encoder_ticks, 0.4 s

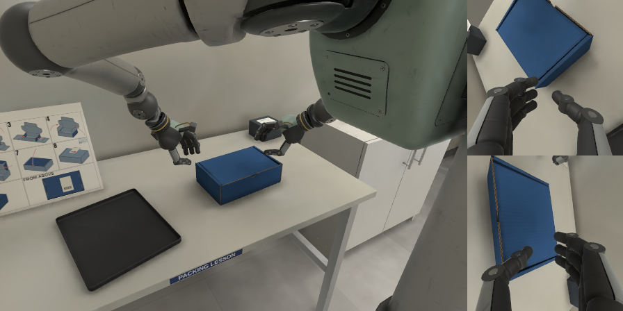R joints 24 50 -65 116 -9 -38 81, 512 -78 150, 62 45 -64, 72 0 69, 35, tips 0 -30 145, 23 23 147, 0 23 147, -23 23 147. L joints 73 47 -100 84 -41 13 83, 575 172 134, 10 -54 -84, -69 57 -45, 23, tips 0 20 144, 23 -20 146, 0 -20 146, -23 -20 146. Torso joints 868. Base. Camera -190 439 577, 76 -43 -48, -48 -88 2
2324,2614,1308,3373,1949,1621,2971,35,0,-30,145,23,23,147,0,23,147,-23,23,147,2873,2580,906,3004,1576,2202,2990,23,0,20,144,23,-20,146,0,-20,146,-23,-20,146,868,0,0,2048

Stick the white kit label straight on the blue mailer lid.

2307,2674,1313,3334,2096,1649,2863,28,0,-24,145,23,21,147,0,21,147,-23,21,147,2912,2634,865,3144,1604,2120,2767,9,0,9,141,23,-13,145,0,-13,145,-23,-13,145,869,0,0,2048
